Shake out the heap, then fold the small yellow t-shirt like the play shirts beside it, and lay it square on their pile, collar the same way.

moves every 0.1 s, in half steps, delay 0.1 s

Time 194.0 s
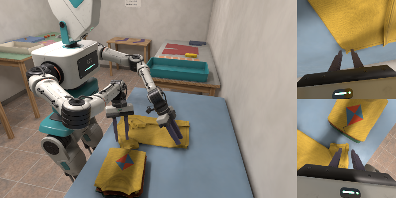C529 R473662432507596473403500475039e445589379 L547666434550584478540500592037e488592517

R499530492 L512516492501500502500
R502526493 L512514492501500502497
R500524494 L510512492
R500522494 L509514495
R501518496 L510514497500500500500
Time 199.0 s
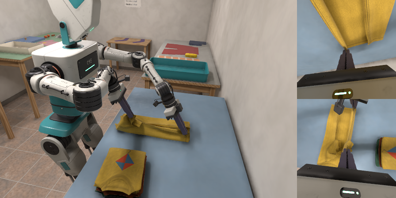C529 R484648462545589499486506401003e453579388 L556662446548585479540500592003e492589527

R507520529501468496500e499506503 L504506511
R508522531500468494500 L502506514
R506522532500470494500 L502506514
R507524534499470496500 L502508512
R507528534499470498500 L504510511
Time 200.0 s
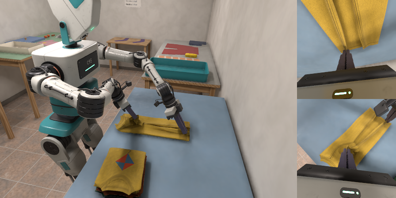C529 R488661480545586525543503410003e454586390 L557667453548585479540500592003e494591533

R508524531499472496500e509498514 L503510510
R507522529499474496500e508500512 L503510510
R505520530499474498500e509506514 L502510508e500500506
R507516529499476498500 L502510508e500498506
R504510518499484498500
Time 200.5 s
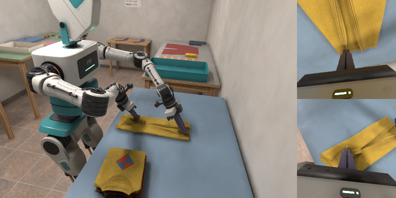C529 R490667488540585534564501423003e457587394 L558669455548585479540500592003e494592535

hold
R500500500 L500500500
hold
hold
R494484483501512502500 L498496494
R491468465501524502500 L496490489
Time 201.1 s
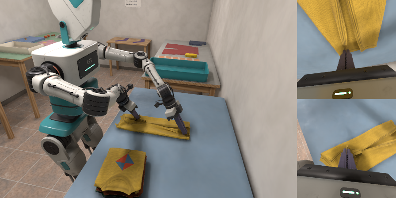C529 R490668489539585535567500426003e457588395 L558670456548585479540500592003e494592535

R491464459501530502500 L496488487
R492466463501530504500 L498488486
R492468463501530504500 L498488488
R493468465501530504500 L498488488
R493468465501528504500e492476490 L498488486
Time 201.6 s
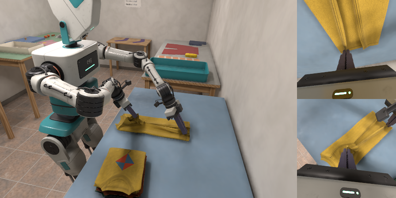C529 R487658478546586524541503409003e453584388 L557667452548585479540500592003e493590532

R493466466499528504500 L496488487
R491468467499528504500 L496490489
R492470469500528506500 L497490490
R495468470500526506500 L498486488
R493472471499526504500 L498490486
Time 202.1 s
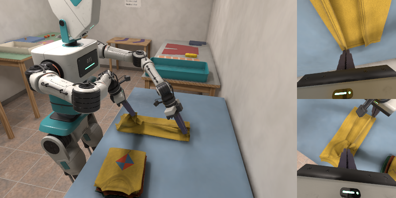C529 R485648469546588512516505401003e452578387 L556663449548585479540500592003e492588529

R492480469499528504500 L498494488
R494488468499528504500 L498496488
R493498465499528504500 L497498484
R491504461500530506500e492492496 L494502483
R489510459502530506500e489496491 L494506483
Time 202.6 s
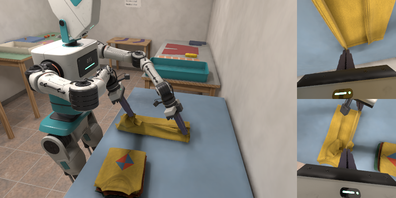C529 R483646461545589501492505400003e451576386 L555662445548585479540500592003e491588526

R491510461501530504500e491504490 L497506484
R494510468501530504500 L498504486
R495514478501526504500 L497506490
R499516496501506502500 L501506497499500498500
R502516512497482499500 L502506506
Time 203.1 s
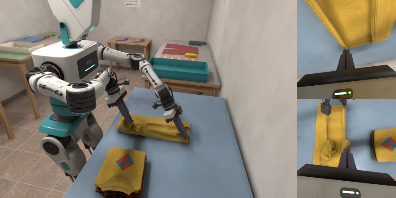C529 R481650453540591492469506405003e449578384 L555664442549585479540500592003e490591522

R506516525497472497500 L502504512
R507516534498470494500 L502504514
R507516535500470494500 L505504515
R507518535501470496500 L505504515
R509518533499470496500 L502506512
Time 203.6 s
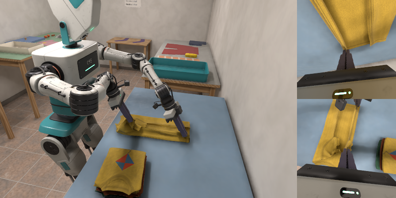C529 R483654460545589501493505400003e451580385 L556665445549585479540500592003e491591525

R507518529501472496500 L503506510
R507520527501474496500e501506497 L503506510
R506520525501474497500 L503506510
R505520528501474497500 L503506510
R505520528501474496500 L501508510
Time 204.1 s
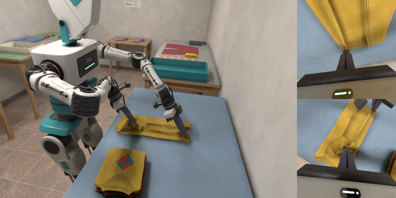C529 R485659468546588513519505402003e452582386 L556667448549585479540500592003e492590527

R507516527501474496500 L501506508
R507516529501474497500 L502506508
R505516530501474497500 L502506508
R507514529499476496500 L502504508
R508512531499476496500 L501504508
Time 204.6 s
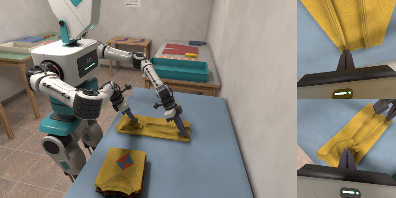C529 R487664476544587524542504409003e452585387 L557668450549585479540500592003e492591530

R507512534499476496500 L501506508
R507512534499476496500 L502506508
R507512534501478496500e513498519 L502504508
R507512535501478496500 L502504508
R509508533499478496500 L502504506
